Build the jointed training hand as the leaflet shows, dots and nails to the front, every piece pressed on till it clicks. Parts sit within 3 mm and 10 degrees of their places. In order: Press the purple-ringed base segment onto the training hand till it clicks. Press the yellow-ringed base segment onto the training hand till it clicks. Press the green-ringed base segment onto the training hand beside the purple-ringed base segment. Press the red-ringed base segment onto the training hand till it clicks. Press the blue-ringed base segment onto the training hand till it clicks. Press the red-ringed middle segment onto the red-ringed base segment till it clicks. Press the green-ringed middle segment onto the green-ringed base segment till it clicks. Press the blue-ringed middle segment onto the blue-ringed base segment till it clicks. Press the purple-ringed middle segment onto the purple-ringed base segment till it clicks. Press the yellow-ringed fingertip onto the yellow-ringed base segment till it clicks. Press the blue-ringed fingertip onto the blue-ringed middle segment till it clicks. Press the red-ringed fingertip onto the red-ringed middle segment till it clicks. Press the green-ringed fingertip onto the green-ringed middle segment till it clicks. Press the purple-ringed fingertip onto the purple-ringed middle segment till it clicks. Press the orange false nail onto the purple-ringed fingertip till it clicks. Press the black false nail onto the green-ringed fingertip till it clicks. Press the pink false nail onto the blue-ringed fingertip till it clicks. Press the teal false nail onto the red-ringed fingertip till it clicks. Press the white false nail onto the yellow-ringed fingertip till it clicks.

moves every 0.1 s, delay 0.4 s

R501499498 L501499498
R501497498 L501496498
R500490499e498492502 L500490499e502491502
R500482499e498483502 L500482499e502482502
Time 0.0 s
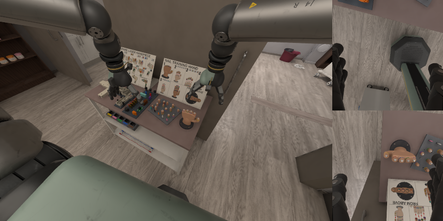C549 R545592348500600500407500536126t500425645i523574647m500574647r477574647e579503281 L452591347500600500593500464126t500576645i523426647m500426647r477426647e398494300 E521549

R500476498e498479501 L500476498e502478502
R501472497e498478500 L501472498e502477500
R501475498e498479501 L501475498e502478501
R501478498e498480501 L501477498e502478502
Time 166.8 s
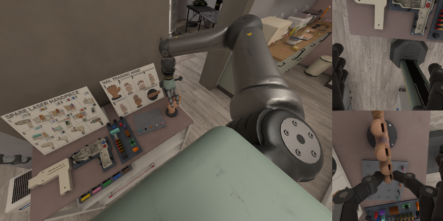C554 R503636380503600493549493413011t500485644i523579645m500514646r477587642e561536352 L376590259501600500582500557126t500576645i523426647m500426647r477426647e384494188 E465553

R501507499i500499500m500469483r500502499
R501507499
R502507499t500519491i500498501
R502508499
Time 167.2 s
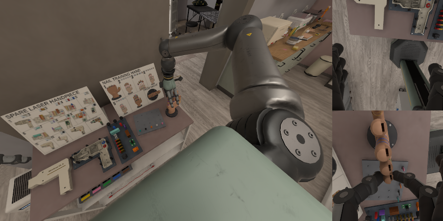C553 R503637380502600493549493413010t500486644i523579644m500514646r477587641e561536352 L376590259501600500582499557126t500576645i523426647m500426647r477426647e384494188 E465553

R502509499
hold
R501507498
R501508499
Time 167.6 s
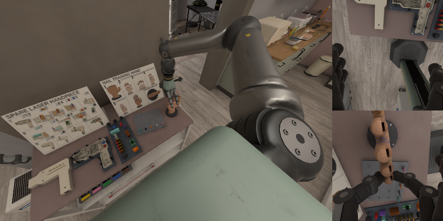C553 R503638380502600494549493413009t500487644i523578645m500514645r477589640e561537353 L376590260501600500582499557126t500576645i523426647m500426647r477426647e384494189 E465553

hold
hold
R501501499t500515494m500476489
R502502499t500505498m500491497
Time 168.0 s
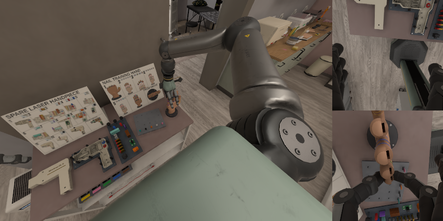C553 R503639381502600494549493413009t500487643i523578645m500514645r477589640e561537353 L376590260501600500582499557126t500576645i523426647m500426647r477426647e383494189 E465553

R501502498t500500499m500500501
R501501498t500499500m500499500
Rt500499500m500500499
R501500498t500499500m500500499
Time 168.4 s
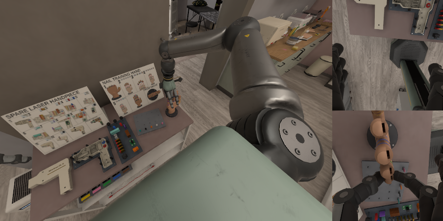C553 R503639381503600493549493413010t500487644i523578645m500514646r477589640e561537353 L376590260501600500582499557126t500576645i523426647m500426647r477426647e383494189 E465553

Rt500498500m500500499
hold
hold
hold
R501492499
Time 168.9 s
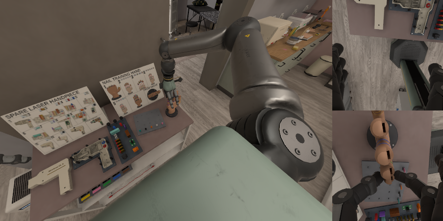C554 R503639380503600493549493413014t500485644i523578645m500517646r477589640e561537352 L376590259501600500582500557126t500576645i523426647m500426647r477426647e384494188 E465553

R500485498t500501500
R494480492
R486482484500501500500t500499501i500509495m500501501r500505496
R477499474499502499500t500497501i500514492r500507495
R471518467498503498500t500499501i500524485r500513490
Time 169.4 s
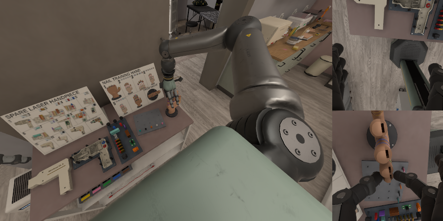C554 R503637380503600493549493413016t500483644i523578645m500516645r477589640e561537352 L376590259501600500582500557126t500576645i523426647m500426647r477426647e384494188 E465553

R469527466498503499500m500499500
R469529466498504499500t500505498i500508494m500492497r500505496e468514505
R470530465498505499500t500501500i500503497m500498500r500503497e464515503
R471531466498504499500t500504499i500501499m500494498r500501499
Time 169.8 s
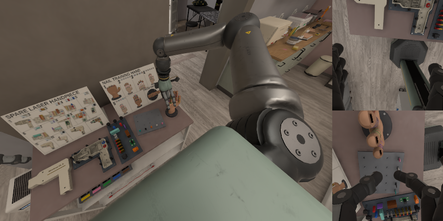C553 R495634372503600492547492412017t500482644i523588640m500517646r477594636e559535353 L376590259500600500582500557126t500576645i523426647m500426647r477426647e383494188 E465553

R473534469498504499500t500498501i500504497m500503502r500502498
R477536474498504500500m500502501
R486537482498503500500t500498501r500501499
R493534492499502500500
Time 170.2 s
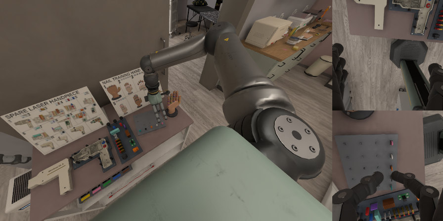C554 R482647356505599489541488410012t500484644i523599632m500514645r477601630e545540354 L376590259501600500582500557126t500576645i523426647m500426647r477426647e384493188 E465553

R498526497
R501516498
R502507499
hold
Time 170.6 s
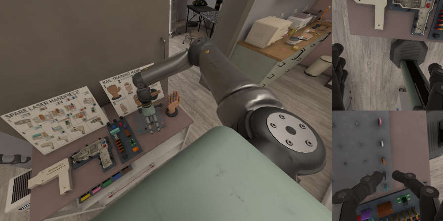C554 R473663347506599486536485408014t500483645i523602630m500515646r477603629e533551355 L376590259501600500582499557126t500576645i523426647m500426647r477426647e384494188 E465553

hold
hold
hold
R501499500
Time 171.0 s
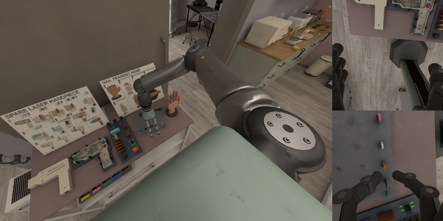C554 R473669347506599486536484408014t500483645i523603629m500515646r477603629e530557354 L376590259501600500582499557126t500576645i523426647m500426647r477426647e384494188 E465553

hold
R501499500
hold
R501499500
hold
R501500500
R501504499
R501509499
R501512499
R501513499
R500510499
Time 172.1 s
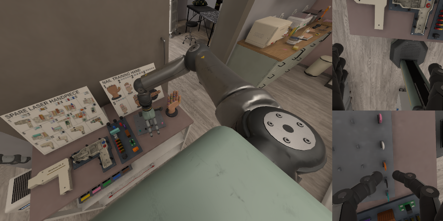C554 R473669347506599486536485408015t500483645i523603629m500515646r477603629e530556354 L376590259501600500582499557126t500576645i523426647m500426647r477426647e384494188 E465553

R500506499
R501503499
hold
hold
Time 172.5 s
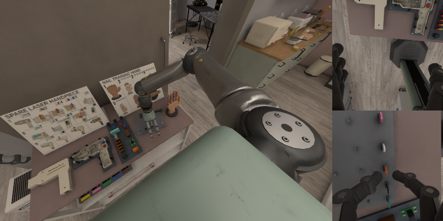C554 R473674347506599486536484408015t500483645i523603629m500515646r477603629e529560354 L376590259501600500582499557126t500576645i523426647m500426647r477426647e384494188 E465553

Rt500501500m500499500
Rt500505500m500496500
hold
Rt500505500m500496500
Rt500505500m500496500
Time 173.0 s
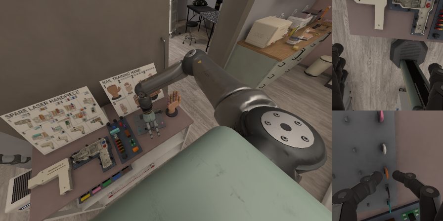C554 R473676347506599486536485408014t500483645i523603629m500515646r477603629e529561353 L376590259501600500582499557126t500576645i523426647m500426647r477426647e384494188 E465553

Rt500505500m500496500
Rt500505500m500496500
Rt500505500m500496500
Rt500502499m500496498
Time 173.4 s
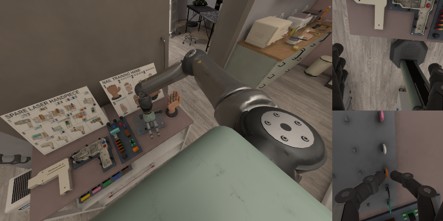C554 R473676347506599486536485408006t500488645i523603629m500511646r477603629e529561353 L376590259501600500582499557126t500576645i523426647m500426647r477426647e384494188 E465553

Rt500506496i500496503m500489494r500495504
Rt500510494i500494505m500482490r500494505
Rt500511494i500494505m500482491r500494505
R501498500t500511495i500494505r500494505
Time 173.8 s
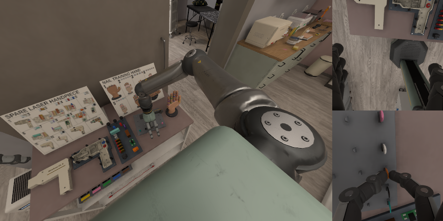C554 R473676347506599486536485408000t500492645i523603629m500509647r477603629e529561353 L376590259501600500582499557126t500576645i523426647m500426647r477426647e384494188 E465553

R502492500i500494505r500494505
R503484502i500493505r500493505
R509475508500499500500i500493504r500493504e508482503
R516466515500497500500i500495503r500494504e515475504
